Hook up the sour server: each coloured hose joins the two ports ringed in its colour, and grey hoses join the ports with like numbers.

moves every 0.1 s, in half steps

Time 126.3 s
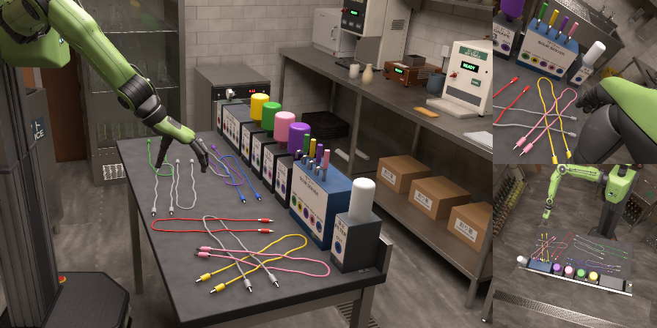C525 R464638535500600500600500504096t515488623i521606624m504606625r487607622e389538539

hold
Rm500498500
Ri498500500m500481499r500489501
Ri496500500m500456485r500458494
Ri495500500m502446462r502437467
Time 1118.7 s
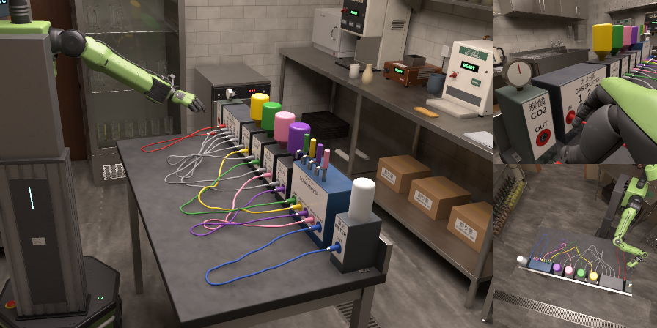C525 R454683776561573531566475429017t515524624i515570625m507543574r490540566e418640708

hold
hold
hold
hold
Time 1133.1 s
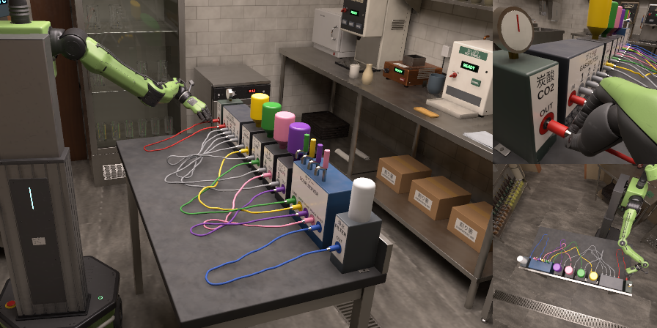C525 R464696778551585515554482418000t515539624i516557626m507544571r490540563e409648722

Rm500500497r500500497
R503500502500498500500m500500497r500500497
R507498504t504531485m500500497r500501497
R510498507m500500497
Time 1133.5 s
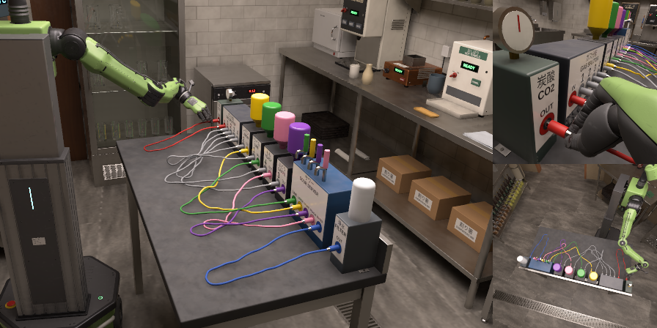C525 R464696778551585515554482418000t514539624i516557626m507544567r490541559e409648722

R517496511502500501500m500500497r500501497
R522498514503500502500m500500497
R526502515504498501500r500501498
R529500514m500501498
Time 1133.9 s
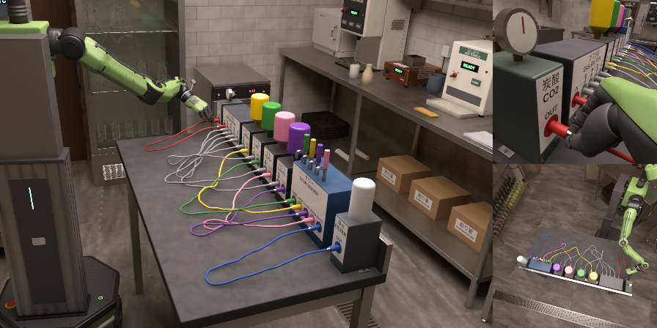C525 R466695779550585515554483417000t514539624i516557626m507544564r490542556e409647724

R524498511
R524498511
hold
hold
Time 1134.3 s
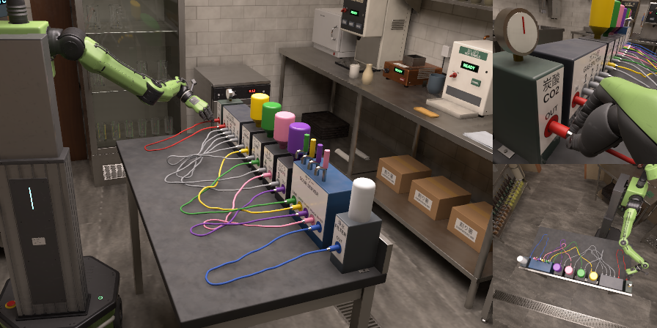C525 R466695779550585515554483417000t513539624i516557626m507545563r490543556e409647724

R516498508501498498500t505526488i505472486m500500501r500500501
R511500505t503505497i502493496m500500502r500499504
R503500502499498497500t502479501i500518500m499500506r500498508
R498500499t502470501i499527500m499499506r500498508
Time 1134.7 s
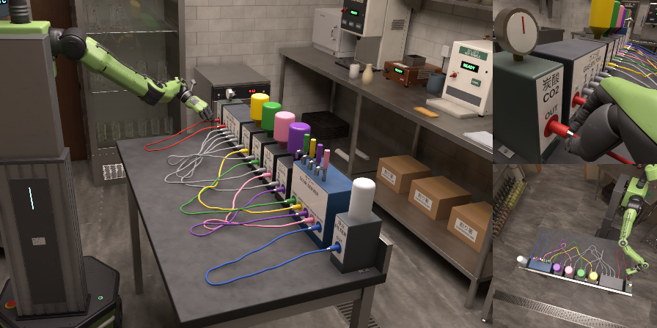C525 R466695779551585515554483418010t515530625i516566626m506545567r490541562e409647723

R492498497498498499500t501470500i499529499
R487494494497498498500t500485499i499514499m500500505r500500503
R490474493498494492500t500496499i500503499m500499505
R492456494503490485500i500498500
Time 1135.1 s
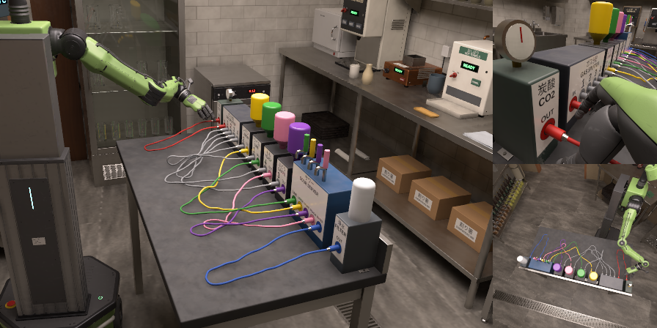C525 R464691778554583516556479420041t515509624i515586625m506544574r490540566e410647721

R489444495504484479500
R482438495504478479500
R469440496504474479500
R458448498505470482500
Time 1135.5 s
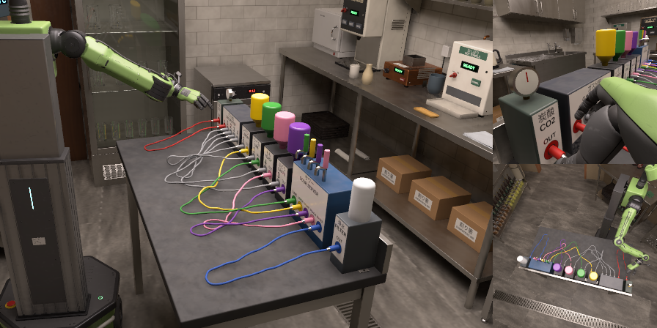C525 R459678778562572529565472429040t515509624i515584625m506543574r490540566e418639712

R448458499506468484500
R441466499503468488500
R436474496503468492500
R432482494501468496500
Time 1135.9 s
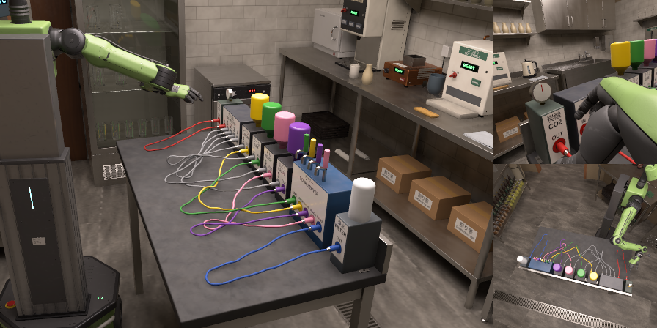C525 R445671778559566547578468447040t515509624i515584625m506543574r490540566e424628706

R437490490498472499500
R447496489499478502500
R470500495
hold
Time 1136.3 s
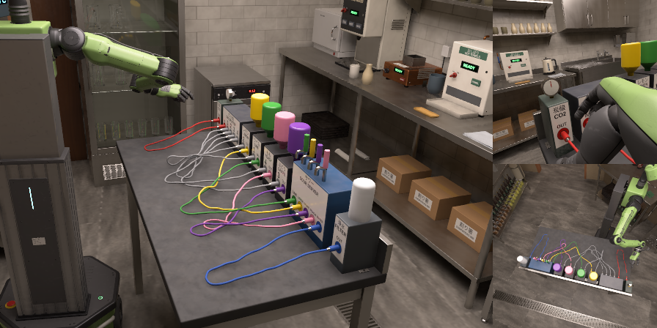C525 R436670777552567554585468458040t515509624i515584625m506543574r490540566e426621705

R499502502499500502500
hold
hold
hold
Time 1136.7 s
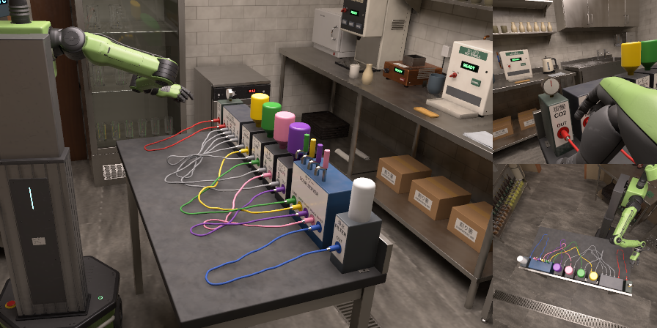C525 R436670777551567553585469458040t515509624i515584625m506543574r490540566e426621705

hold
hold
hold
hold
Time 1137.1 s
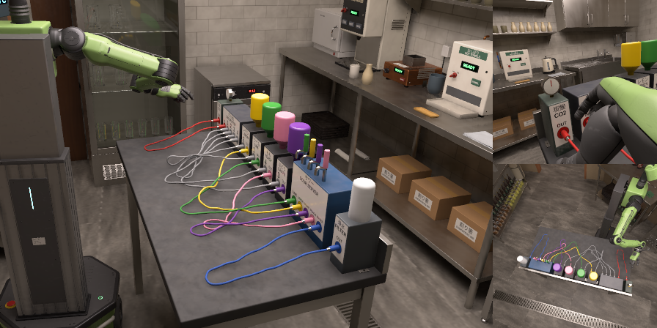C525 R436671777551567553585469458040t515509624i515584625m506543574r490540566e426621705

hold
hold
hold
hold
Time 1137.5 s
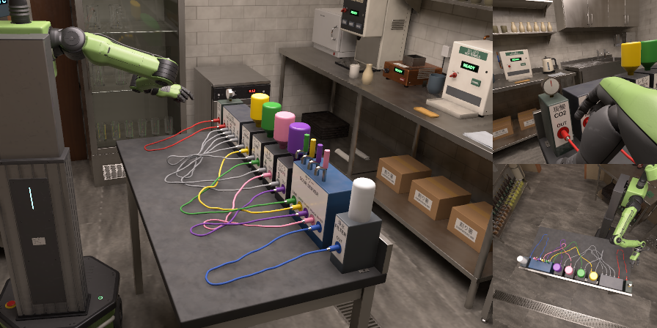C525 R436670777551567553585469458040t515509624i515584625m506543574r490540566e426621705

done
